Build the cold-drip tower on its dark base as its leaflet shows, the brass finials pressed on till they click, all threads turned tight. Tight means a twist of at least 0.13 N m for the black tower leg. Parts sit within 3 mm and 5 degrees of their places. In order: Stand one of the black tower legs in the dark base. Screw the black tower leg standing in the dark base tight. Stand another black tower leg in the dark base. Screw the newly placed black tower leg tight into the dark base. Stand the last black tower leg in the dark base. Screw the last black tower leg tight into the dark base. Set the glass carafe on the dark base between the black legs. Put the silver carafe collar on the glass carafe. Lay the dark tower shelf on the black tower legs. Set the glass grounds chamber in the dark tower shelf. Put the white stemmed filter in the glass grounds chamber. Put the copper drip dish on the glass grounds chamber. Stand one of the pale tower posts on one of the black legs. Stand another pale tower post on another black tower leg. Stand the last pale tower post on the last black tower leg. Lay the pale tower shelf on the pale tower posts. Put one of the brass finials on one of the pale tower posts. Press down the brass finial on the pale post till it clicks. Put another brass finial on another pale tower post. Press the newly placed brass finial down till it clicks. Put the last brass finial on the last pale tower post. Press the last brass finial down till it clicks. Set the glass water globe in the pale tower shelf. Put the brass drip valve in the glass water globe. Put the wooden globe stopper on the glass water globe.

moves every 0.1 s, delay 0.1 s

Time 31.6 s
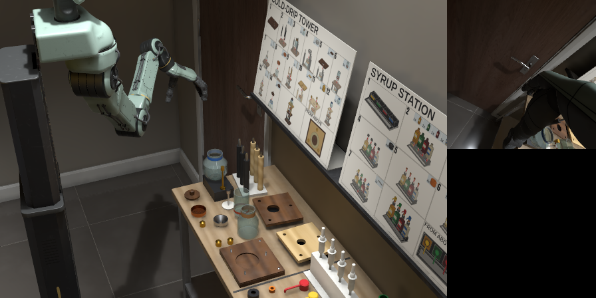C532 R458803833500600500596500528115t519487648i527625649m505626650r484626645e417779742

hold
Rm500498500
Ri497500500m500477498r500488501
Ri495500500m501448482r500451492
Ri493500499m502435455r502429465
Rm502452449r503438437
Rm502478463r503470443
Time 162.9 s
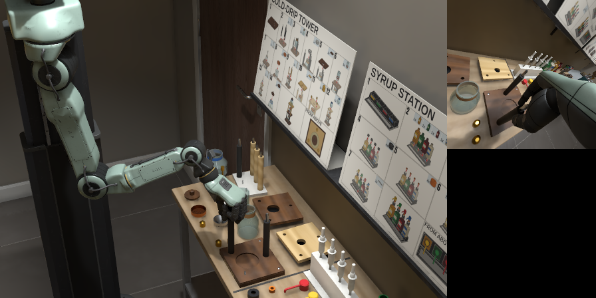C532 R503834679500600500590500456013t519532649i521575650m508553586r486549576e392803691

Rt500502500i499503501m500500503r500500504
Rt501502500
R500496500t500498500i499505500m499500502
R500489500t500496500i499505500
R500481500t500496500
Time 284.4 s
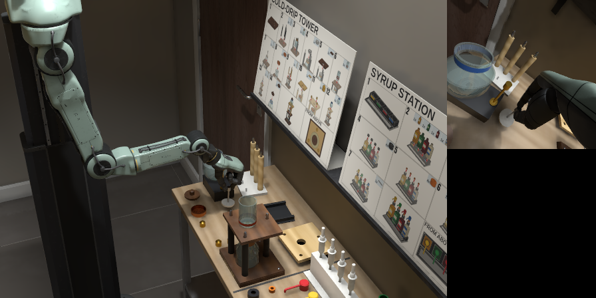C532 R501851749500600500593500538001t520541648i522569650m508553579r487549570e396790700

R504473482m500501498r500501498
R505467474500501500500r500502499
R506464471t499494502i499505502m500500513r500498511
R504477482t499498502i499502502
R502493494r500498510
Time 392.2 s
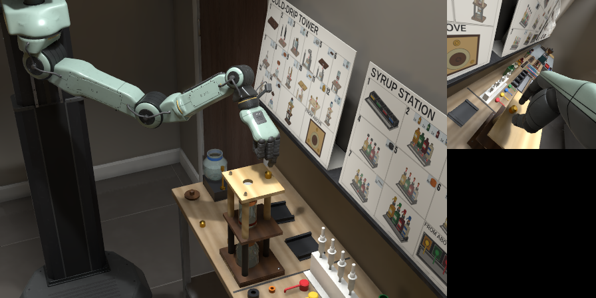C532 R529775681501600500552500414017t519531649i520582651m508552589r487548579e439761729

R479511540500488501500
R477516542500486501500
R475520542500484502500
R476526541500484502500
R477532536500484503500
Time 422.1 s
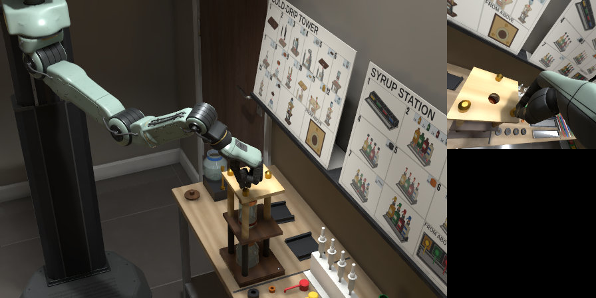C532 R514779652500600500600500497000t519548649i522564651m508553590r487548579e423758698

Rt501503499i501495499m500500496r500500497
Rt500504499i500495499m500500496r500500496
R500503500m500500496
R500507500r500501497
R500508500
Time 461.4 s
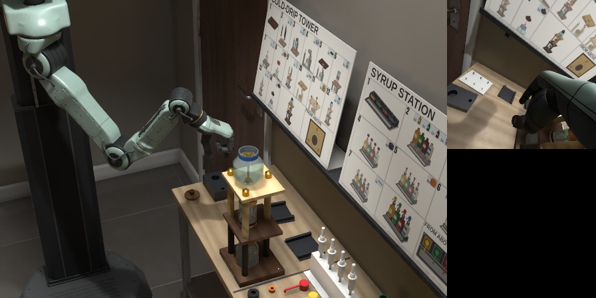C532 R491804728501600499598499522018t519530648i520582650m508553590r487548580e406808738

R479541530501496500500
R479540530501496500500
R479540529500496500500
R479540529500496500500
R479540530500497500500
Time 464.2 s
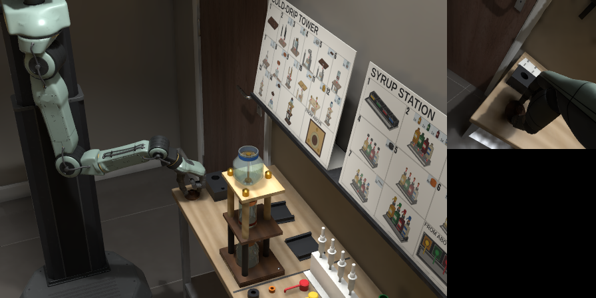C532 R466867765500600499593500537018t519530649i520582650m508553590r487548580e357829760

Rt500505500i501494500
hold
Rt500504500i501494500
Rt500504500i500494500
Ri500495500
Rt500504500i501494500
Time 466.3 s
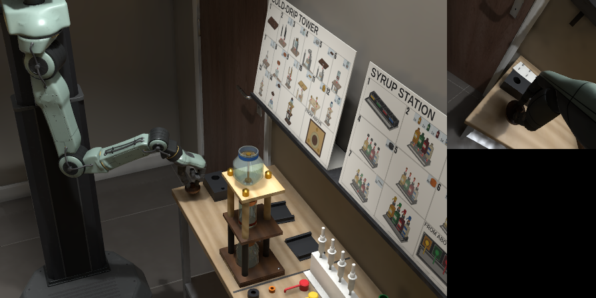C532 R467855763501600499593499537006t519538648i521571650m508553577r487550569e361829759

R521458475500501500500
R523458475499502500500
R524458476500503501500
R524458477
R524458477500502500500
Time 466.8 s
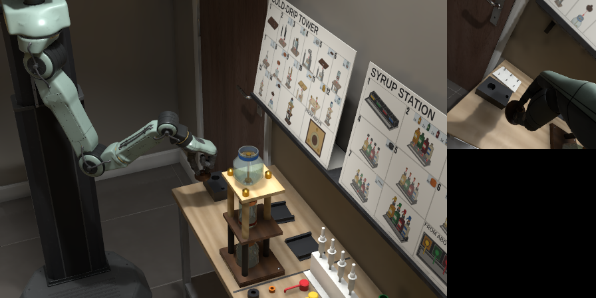C532 R479832750500600500594500533006t519538648i521571650m508554576r486551567e383823752

R524458477499502500500
R523458477499502500500
R523458477500503500500
R522458476
R522458476499502499500
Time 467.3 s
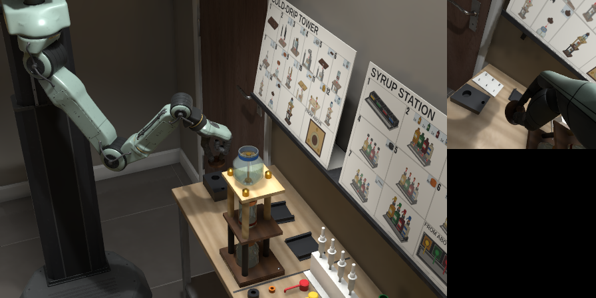C532 R492809737500600500596500530006t519538648i521571650m508554576r487551567e405810742

R521458476499503499500
R520458475
R520458474500502500500
R519458473500502500500
R518458471500503499500
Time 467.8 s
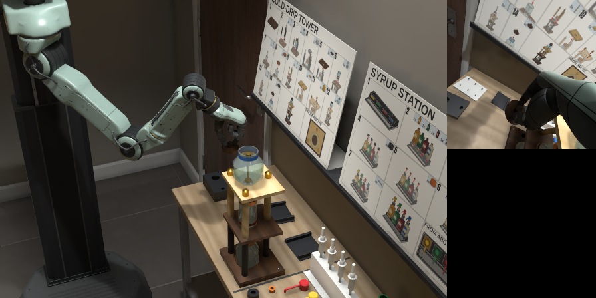C532 R504786723499600500597501526006t519538648i521571650m508554576r487551567e422791731

R516459470
R515460469499502499500
R514461467499502499500
R512462465500502499500
R510463463500502499500t502510498r500501500
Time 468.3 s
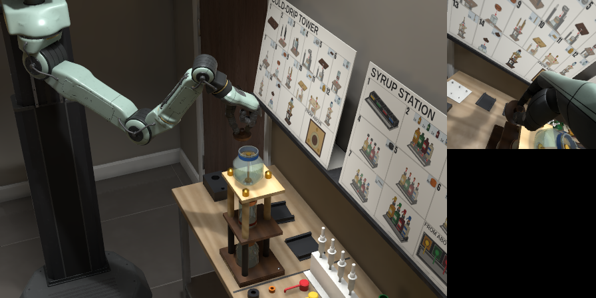C532 R513763706500600500598501522006t519538648i521571650m508554576r487551567e432769720

R508466459499503499500
R506470457
R503477455500502499500
R500484455
R497497461499501499500
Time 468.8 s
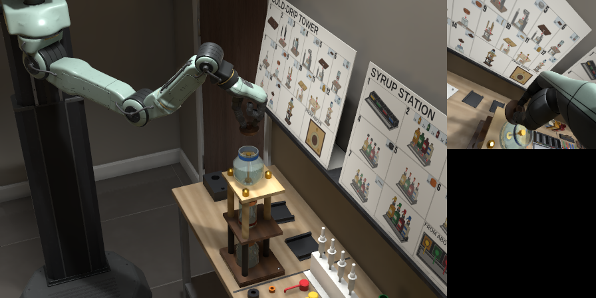C532 R517746683499600500598500518006t520538649i521571650m508554576r486552567e433744707

R496509470499501499500
R498514482
R500513493
R500508499
hold
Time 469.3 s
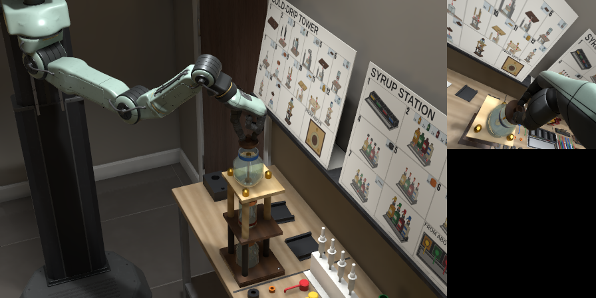C532 R516749669500600500598500517006t520538649i521571650m508554576r486552567e430740701

hold
hold
hold
hold
hold
R500504500
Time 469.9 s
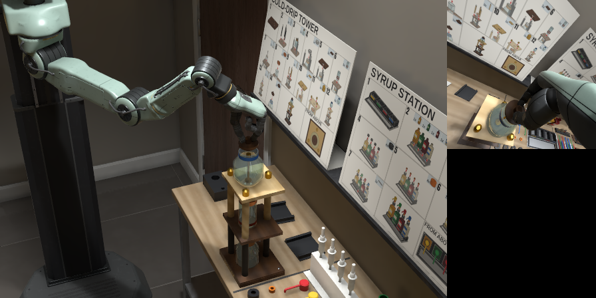C532 R516750669500600500599500517006t520538649i521571650m508554576r486552567e429741701

R500507499
R500508499
R500507500
R500507500
R500506500
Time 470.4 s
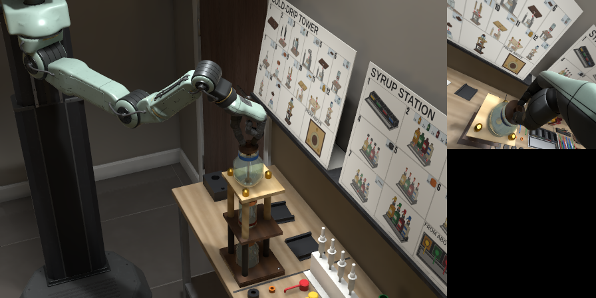C532 R516753669500600500599500517006t520538649i521571650m508554576r486552567e429744701

R500504500
hold
hold
hold
hold
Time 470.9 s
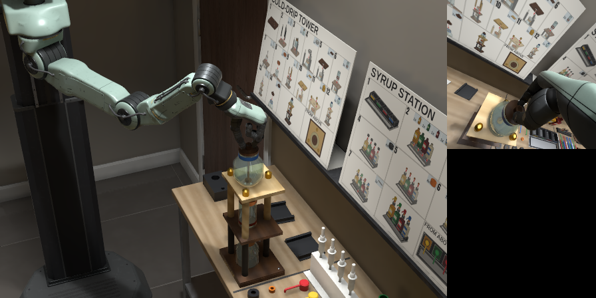C532 R516755669500600500599500517006t520538649i521571650m508554576r486552567e429745701

Rt500505499i501495499
Rt501500500i500499500
Rt500499500i500501500
hold
Rt500499500i500501500
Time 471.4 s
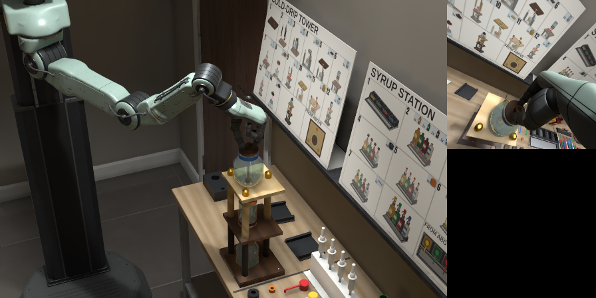C532 R516755669500600500599500517008t520536649i521573650m508554576r486552567e429745701

Rt500499500i500501500
Rt500496500i499504500
hold
Rt500498500i499504500m500500502r500499503
Rm500498508r500499506
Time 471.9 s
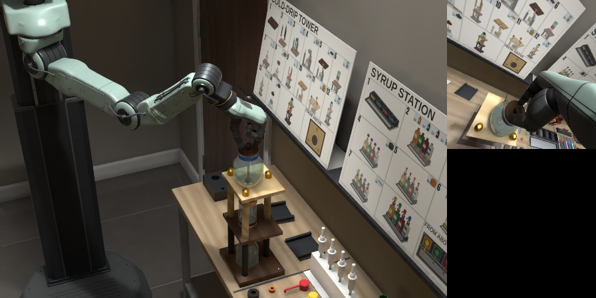C532 R516755669500600500599500517014t520533649i521577650m508554576r486552567e429745701

Ri500502500m500499505r500499506
Rt499500500m499499508r500499507
Rm499500506r500499506
Rm500500506r500498505
Rm500500503r500498503
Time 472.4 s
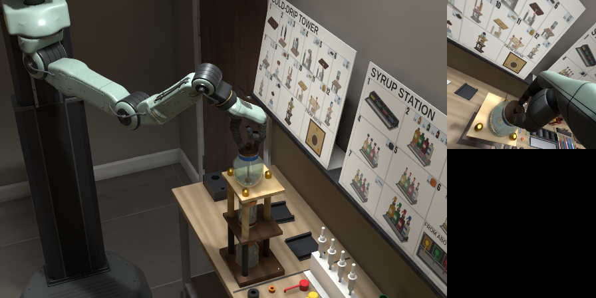C532 R516755669500600500599500517014t520533649i521579650m508552586r487550577e429745701

Rm500500502r500499502
hold
R499496500t500497500i499503500
R499489500t500494500i499506500m500500501
R499483500t500491500i499509500
R498479501t500489500i499511500
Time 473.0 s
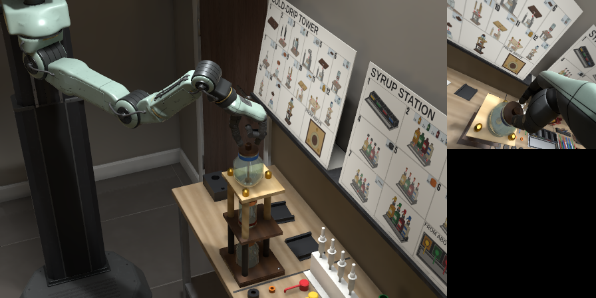C532 R516752669500600500599500517020t519529649i520583650m508552589r487548580e429743701

R494480504t500489500i499511500
R488488508i500507500
R486495509
R488499507
R492500505
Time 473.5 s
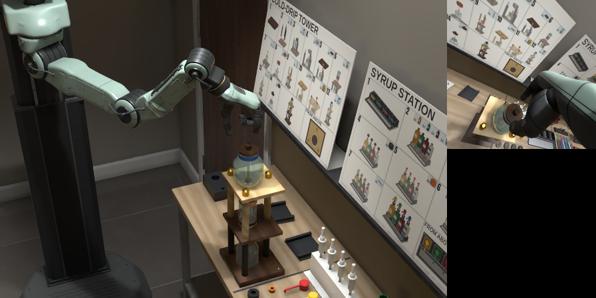C532 R511745672501600499599499517038t519517649i520595650m508552590r487548580e429743701

hold
hold
hold
hold
hold
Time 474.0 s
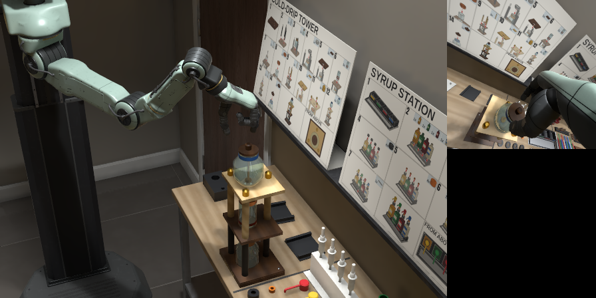C532 R510745673500600500599500517038t519517649i520595650m508552590r487548580e429745701

hold
hold
hold
hold
hold
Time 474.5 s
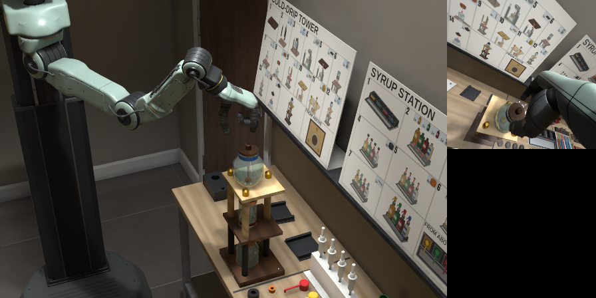C532 R510745673500600500599500517038t519517649i520595650m508552590r487548580e429745701

hold
hold
hold
hold
hold
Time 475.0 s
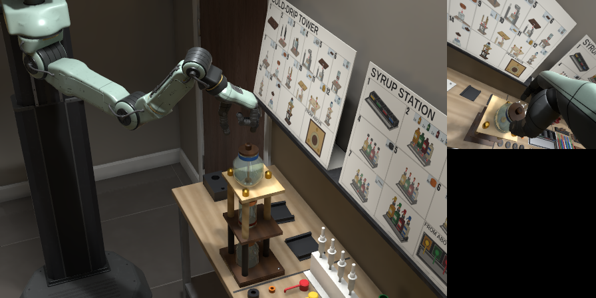C532 R510745673500600500599500517038t519517649i520595650m508552590r487548580e429745701

done
